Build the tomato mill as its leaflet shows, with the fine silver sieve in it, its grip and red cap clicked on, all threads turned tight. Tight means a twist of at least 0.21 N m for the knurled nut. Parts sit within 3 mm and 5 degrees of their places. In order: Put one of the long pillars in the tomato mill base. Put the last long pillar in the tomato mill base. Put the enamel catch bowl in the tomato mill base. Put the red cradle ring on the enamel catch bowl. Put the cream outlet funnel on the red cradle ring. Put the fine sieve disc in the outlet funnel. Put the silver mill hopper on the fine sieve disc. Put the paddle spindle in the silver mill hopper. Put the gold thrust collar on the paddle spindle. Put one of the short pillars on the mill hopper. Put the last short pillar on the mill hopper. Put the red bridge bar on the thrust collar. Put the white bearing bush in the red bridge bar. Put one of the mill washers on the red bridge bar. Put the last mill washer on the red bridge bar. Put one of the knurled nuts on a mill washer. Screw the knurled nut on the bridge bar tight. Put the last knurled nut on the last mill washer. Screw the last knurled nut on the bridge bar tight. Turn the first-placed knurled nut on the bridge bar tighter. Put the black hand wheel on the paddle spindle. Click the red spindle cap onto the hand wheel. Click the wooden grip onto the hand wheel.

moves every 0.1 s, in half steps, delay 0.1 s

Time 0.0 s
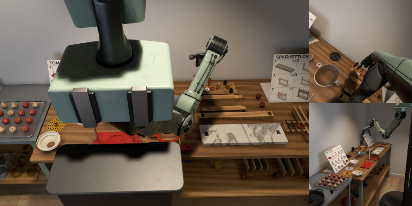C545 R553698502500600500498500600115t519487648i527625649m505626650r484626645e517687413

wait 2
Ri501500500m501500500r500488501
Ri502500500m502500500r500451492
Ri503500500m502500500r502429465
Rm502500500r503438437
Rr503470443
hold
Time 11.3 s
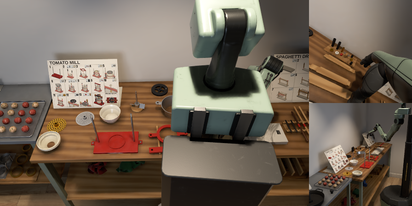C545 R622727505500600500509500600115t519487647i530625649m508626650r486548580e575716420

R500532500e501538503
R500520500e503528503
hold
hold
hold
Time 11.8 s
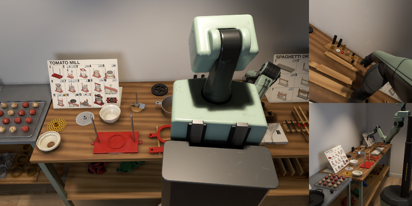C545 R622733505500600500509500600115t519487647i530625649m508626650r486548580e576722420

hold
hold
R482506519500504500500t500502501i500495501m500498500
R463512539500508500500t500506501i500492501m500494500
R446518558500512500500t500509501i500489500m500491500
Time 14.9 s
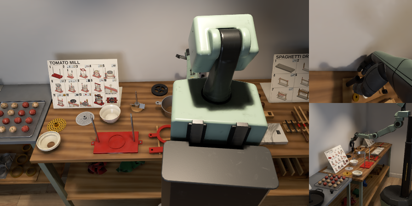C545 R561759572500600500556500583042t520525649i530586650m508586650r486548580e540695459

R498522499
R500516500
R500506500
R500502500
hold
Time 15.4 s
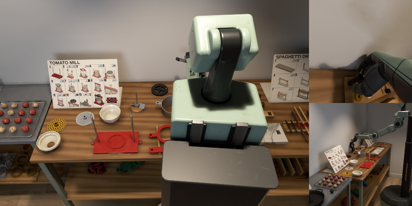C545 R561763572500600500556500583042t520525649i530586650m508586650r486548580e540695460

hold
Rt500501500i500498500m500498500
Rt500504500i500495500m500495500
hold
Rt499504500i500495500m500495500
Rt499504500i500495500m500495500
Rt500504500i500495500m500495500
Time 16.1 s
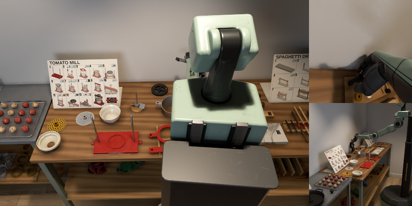C545 R561763572500600500556500583032t520529649i530581650m508581650r486548580e540694460

Rt500504500i500495500m500495500
Rt500504500i500495500m500495500
Rt500504500i500495500m500495500
Rt500504500i500495500m500495500
Rt500504500i500495500m500495500
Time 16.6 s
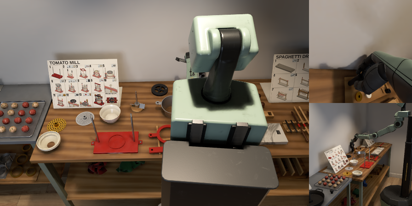C545 R561763572500600500556500583019t520535649i530573650m508573650r486548580e540695460

Rt500505500i500495500m500495500
Rt500501500i500499500m500499500
Rt500506499i500498499m500498499r500500499
Rt501510497i499496498m500496498r500500496
Rt501514496i499494498m500494497
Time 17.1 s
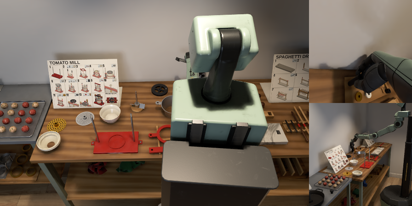C545 R561763572500600500556500583014t520537649i531570650m508570650r486548580e540694460

R500496500t501512496i499494498r500500496
R499480497t500512497i499492498m500493497r500500497
R494466493500498500500r500500497
R484466481500494500500r500500497
R475470471498492499500t500513496r500501497
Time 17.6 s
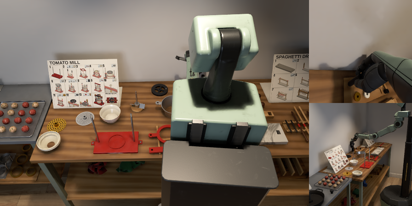C545 R560758571500600500555500584011t520538649i531569650m508569650r486548574e539700456

R471472465498490499500
R465476458499488502500r500501497
R455488445499486502500
R448496436498482499500r500501497
R442502429498480499500
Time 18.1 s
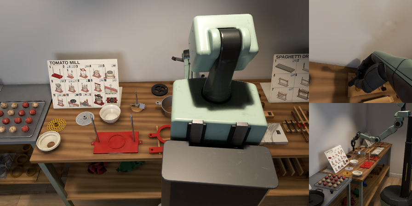C545 R550752559500600501545499589011t520539648i531569650m508569650r486550570e535716444

R440508428497480501500
R450510441497484501500r500502499
R466510461497488501500
R484506481
R496504494497498501500
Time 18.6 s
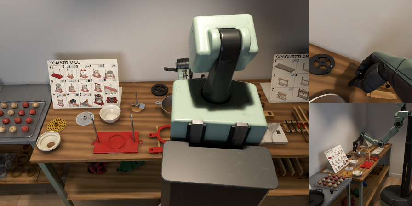C545 R537753544500600501531499595011t520539648i531569650m508569650r486552567e532726432

hold
hold
R500498500
R500492500
R500480500e500482500
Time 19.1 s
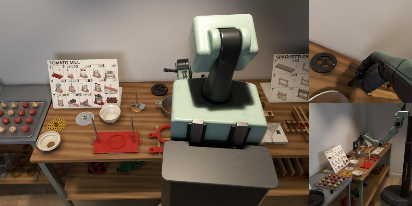C545 R537753544500600500531500595011t520539648i531569650m508569650r486552567e532725433

R500470500e500466500
R500460500e500458500
R498452499e499458502
R500448500e499458504
R500456500e499460502
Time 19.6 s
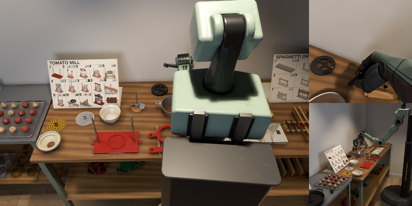C545 R537742544500600500531500595011t520539648i531569650m508569650r486552567e532715433

R500460500e500460500
R500460500e500460500
R500462500e500460500
R500462500e500460500
R500462500e500460500
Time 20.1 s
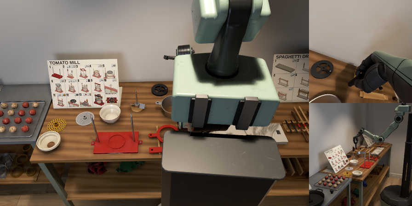C545 R537731544500600500531500595011t520539648i531569650m508569650r486552567e532703433

R500460500e500460500
R501460498e501462498
R501460498e500462500
R500464500e500462500
R500462500e500462500
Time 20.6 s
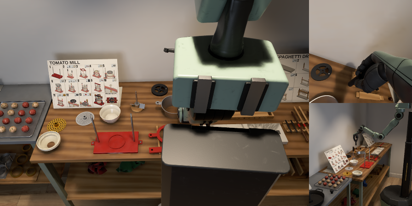C545 R537721544500600500531500595011t520539648i531569650m508569650r486552567e532695433

R500462500e500462500
R500464500e501462498
R500474500e500464496
R500486500e500476496
hold
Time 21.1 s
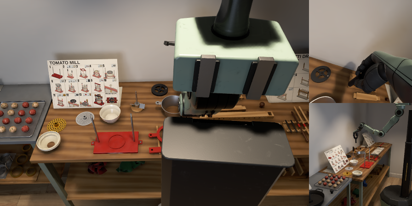C545 R537711544500600500531500595011t520539648i531569650m508569650r486552567e532683433

R500498500
hold
hold
R482494480500494500500
R465490458500488500500
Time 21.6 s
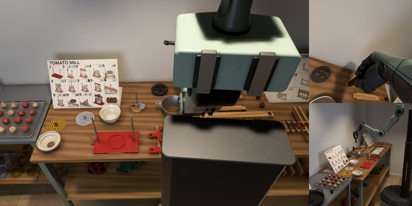C545 R536711543500600500530500595011t520539648i531569650m508569650r486552567e532684431

R451488439500484500500
R440486428500480500500
R436486423500478500500
R437486421497478501500
R436488423497478501500
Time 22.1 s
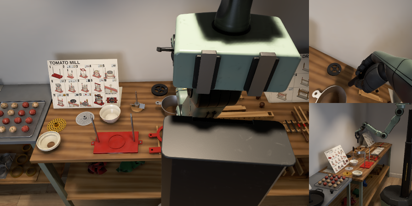C545 R523708527500600501515499599011t520539648i531569650m508569650r486552567e529691420

R436488423497478501500
R436486423497478501500
R436486423498478499500
R435488422497478501500
R435488422497478501500
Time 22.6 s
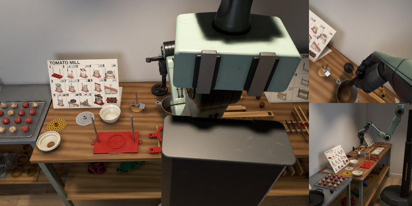C545 R503704504501600501492499600011t520539648i531569650m508569650r486552567e525698404

R436486423497478501500
R436486423497478501500
R435486422497476501500
R436486423497476501500
R436486423497478501500
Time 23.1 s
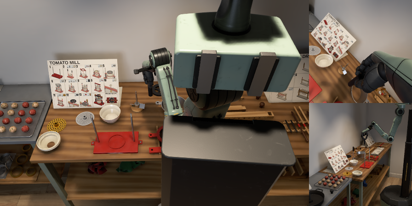C545 R487700484500600501473499596011t520539648i531569650m508569650r486552567e523700396

R435488422497478501500
R436486423497478501500
R441486427498480499500
R452490442498484499500t501512496i498493497
R466494461497488501500
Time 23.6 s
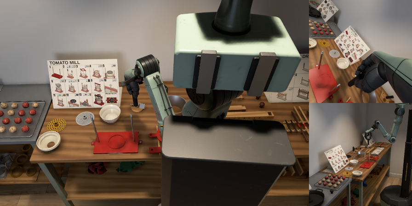C545 R468696462501600501453499588011t520539648i531569650m508569650r486552567e520701388

R482496480
hold
R500500500
hold
hold
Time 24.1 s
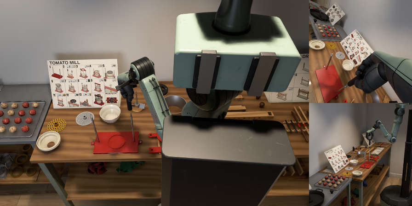C545 R465695458500600500450500586011t520538648i531569650m508569650r486552567e519701388

R499500497500498500500
hold
hold
hold
R501518503
R500536504
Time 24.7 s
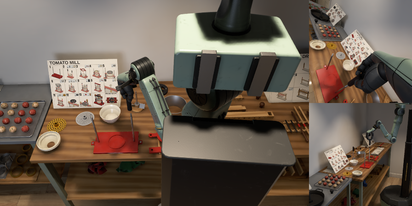C545 R464696458500600500449500586011t520538648i531569650m508569650r486552567e520702387

R501538503
R502532501
R500522500
R500514500
R500508500
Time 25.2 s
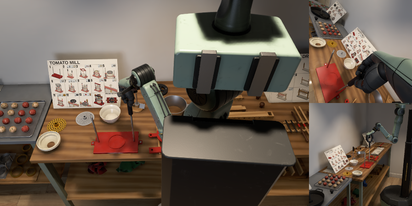C545 R465705458500600500449500586011t520538648i531568650m508569650r486552567e524703382

hold
hold
hold
R501514498t500510498i499495498m499495498
R503532497t500508498m500496498
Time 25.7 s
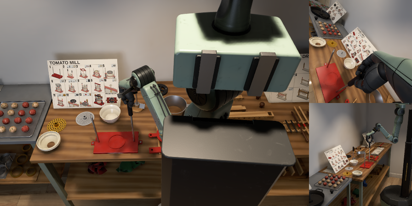C545 R465707458500600500449500586011t520538648i531569650m508569650r486552567e525703381

R503546497t500507499i499496499
R503554499499502502500t500506499m500497499r500499501
R504568500495502507500i499497499
R504578501492500514500t500506499r500499502
R506576502489500521500i500497499m500498499r500499502
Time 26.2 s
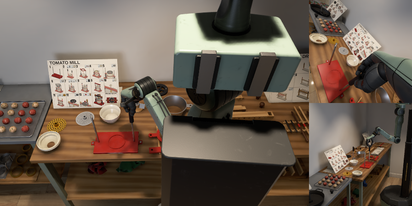C545 R465724458495600496449501586013t520537649i530569650m508569650r486551568e531704373

R508572501484500528500t499505499r500499502
R508570501483500532500r500499502
R506570500484500530500
R504580500487502521500t500504499r500500502
R503588499492502514500t501504499
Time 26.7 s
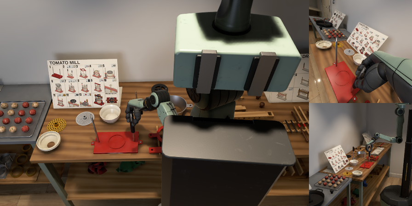C545 R466744458471594482449500586013t519538649i532570650m508571650r486550571e535703366

R501584498r500500501
R501572498
R501550496500500500500
R501530496
R501516496
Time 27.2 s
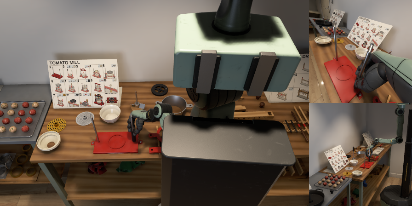C545 R466760459468593481449500586013t519538649i531569650m508571650r486550572e535703365

hold
hold
hold
Rt501502499i499498499m500498499
Rt500499500i500499500m500499500
Ri500501500m500501500
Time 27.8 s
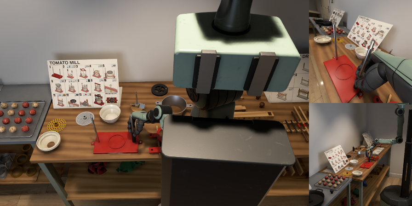C545 R466761458468593481450500586014t520538649i531570650m508571650r486550572e535703365

Rt500499500
R499500497t500499500i500501500m500501500
Rt500498500i500501500m500501500
Rt500495500i500505499m500506500
Rt500493500i500511499m500510499r500499504
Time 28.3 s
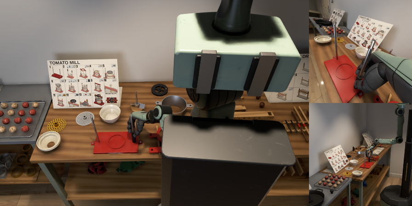C545 R466761458468593481449500586020t519535649i532573650m508574650r486550572e535703365

Rt500491500i499514499m500514499r500499505
Rt500491500i499511500m500510500r500499506
Rt500495500m500505500
Rt500498500
Rr500500501
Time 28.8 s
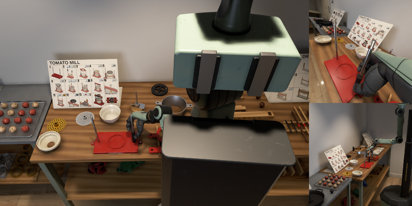C545 R466761458468593481449500586043t519525649i531587650m508587649r486549579e535703365

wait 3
R521494513
R541486525
R551480540501504498500
R555478550500510496500
R561472562499514493500
